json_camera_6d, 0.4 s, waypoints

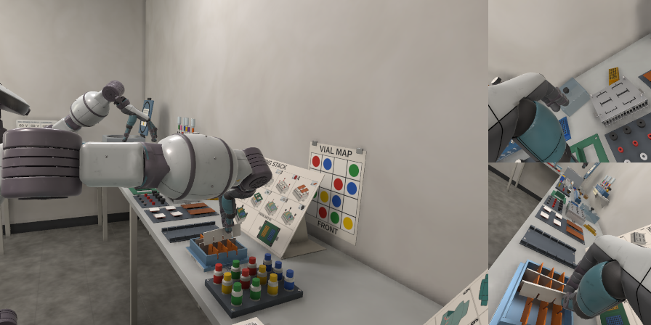R -49 190 975, -7 95 31, -29 -31 90, 0, tips 21 50 153, 25 67 155, 9 56 79. L -513 -118 1593, -5 99 16, -84 4 -55, 119, tips 22 14 152, 30 -130 154, 6 -130 154. Base. Camera 458, 5 -99 -16
{"right": {"position": [-0.049, 0.190, 0.975], "rotation": [-0.954, 0.030, -0.298, -0.292, -0.315, 0.903], "gripper": 0.000, "thumb": [0.021, 0.050, 0.153], "index": [0.025, 0.067, 0.155], "middle": [0.009, 0.056, 0.079]}, "left": {"position": [-0.513, -0.118, 1.593], "rotation": [0.546, 0.166, -0.821, -0.836, 0.044, -0.547], "gripper": 0.119, "thumb": [0.022, 0.014, 0.152], "index": [0.030, -0.130, 0.154], "middle": [0.006, -0.130, 0.154]}, "base": [0.000, 0.000, 0.000]}

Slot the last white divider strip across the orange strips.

{"right": {"position": [-0.049, 0.190, 0.974], "rotation": [-0.954, 0.028, -0.299, -0.293, -0.313, 0.904], "gripper": 0.000, "thumb": [0.023, 0.061, 0.150], "index": [0.027, 0.057, 0.151], "middle": [0.009, 0.056, 0.078]}, "left": {"position": [-0.513, -0.118, 1.593], "rotation": [0.546, 0.165, -0.822, -0.836, 0.043, -0.547], "gripper": 0.119, "thumb": [0.022, 0.014, 0.152], "index": [0.030, -0.130, 0.154], "middle": [0.006, -0.130, 0.154]}, "base": [0.000, 0.000, 0.000]}
